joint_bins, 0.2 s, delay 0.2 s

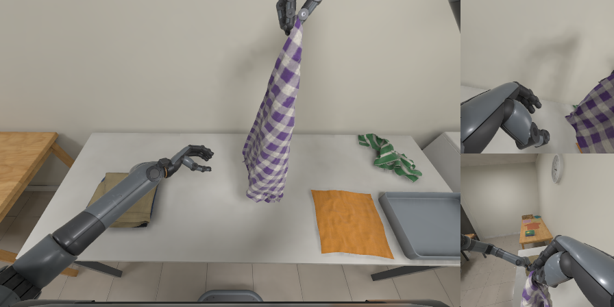R joints 77 56 -32 78 132 -97 5, 536 -114 1545, -59 30 -75, 44 90 1, 0, tips 14 43 123, 24 50 125, 6 53 126, -13 48 121. L joints 8 41 -32 102 82 -23 28, 553 80 1097, -1 -90 -44, -100 1 0, 45, tips 17 -16 124, 26 -77 125, 6 -78 125, -15 -78 121. Torso joints 934. Base. Head 0 52. Camera 126 0 1683, 62 0 -78, 0 -100 0

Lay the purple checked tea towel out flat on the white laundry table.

133 119 128 116 129 114 116 0 128 128 128 128 128 128 128 128 128 128 128 128 122 129 129 136 113 129 142 116 128 128 128 128 128 128 128 129 128 128 128 128 128 128 128 128 128 128
